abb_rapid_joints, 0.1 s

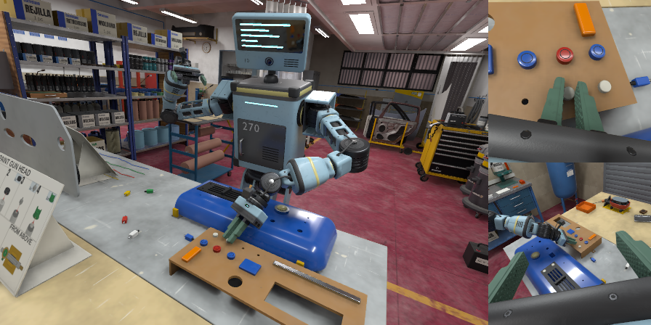R joints 59 61 4 135 -78 71 10, 345 -220 451, 57 77 -29, 81 -58 5, 110. L joints 82 41 -96 89 39 -36 -127, 619 186 18, 68 -26 -69, -36 -93 0, 15. Torso joints 508. Base. Camera 1153 510 479, -83 -46 -33, -50 86 8
T_ROB_R: MoveAbsJ [58.6,60.8,4.2,135.2,-77.9,71.1,10.0], vmax, fine, tool0;
T_ROB_R: g_MoveTo 110.0;
T_ROB_L: MoveAbsJ [82.2,40.9,-95.7,88.7,39.0,-35.9,-127.3], vmax, fine, tool0;
T_ROB_L: g_MoveTo 14.7;
Set_torso [507.6];
Set_base [0.0,0.0,0.0];

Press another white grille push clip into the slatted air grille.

T_ROB_L: MoveAbsJ [84.2,41.7,-95.7,90.6,41.1,-37.4,-128.1], vmax, fine, tool0;
T_ROB_L: g_MoveTo 0.0;
Set_base [0.0,0.2,0.0];
